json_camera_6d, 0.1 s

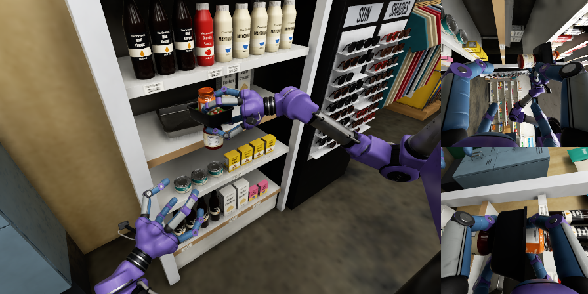R -34 -112 748, -97 9 24, -2 -96 28, 87, tips 0 -56 178, 42 -5 177, -3 50 178, -55 3 178. L -117 159 680, 45 -64 62, -69 -69 -21, 123, tips 0 71 179, 71 0 179, 0 -71 179, -71 0 179. Camera 1446, -2 -81 -59
{"right": {"position": [-0.034, -0.112, 0.748], "rotation": [-0.252, -0.267, -0.930, -0.022, -0.959, 0.282], "gripper": 0.087, "thumb": [0.000, -0.056, 0.178], "index": [0.042, -0.005, 0.177], "middle": [-0.003, 0.050, 0.178], "ring": [-0.055, 0.003, 0.178]}, "left": {"position": [-0.117, 0.159, 0.680], "rotation": [-0.565, 0.333, 0.755, -0.691, -0.691, -0.212], "gripper": 0.123, "thumb": [0.000, 0.071, 0.179], "index": [0.071, 0.000, 0.179], "middle": [0.000, -0.071, 0.179], "ring": [-0.071, 0.000, 0.179]}}

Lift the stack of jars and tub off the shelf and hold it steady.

{"right": {"position": [-0.048, -0.096, 0.728], "rotation": [-0.148, -0.255, -0.956, -0.157, -0.948, 0.277], "gripper": 0.072, "thumb": [0.000, -0.032, 0.170], "index": [0.021, 0.015, 0.167], "middle": [0.016, 0.021, 0.166], "ring": [-0.025, -0.017, 0.166]}, "left": {"position": [-0.117, 0.159, 0.679], "rotation": [-0.565, 0.333, 0.755, -0.691, -0.691, -0.212], "gripper": 0.123, "thumb": [0.000, 0.072, 0.179], "index": [0.071, 0.000, 0.179], "middle": [0.000, -0.071, 0.179], "ring": [-0.071, 0.000, 0.179]}}
